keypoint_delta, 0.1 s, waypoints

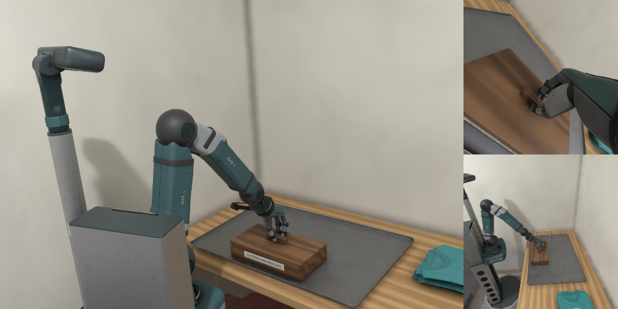R 94 696 1317, 7 100 -2, 63 -3 78, 11, tips 15 33 124, 21 60 125, 4 60 125. Camera 780, -2 29 96, 100 8 0

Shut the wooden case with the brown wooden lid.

R499502499508500509494500492t499503499i500498499m500499500
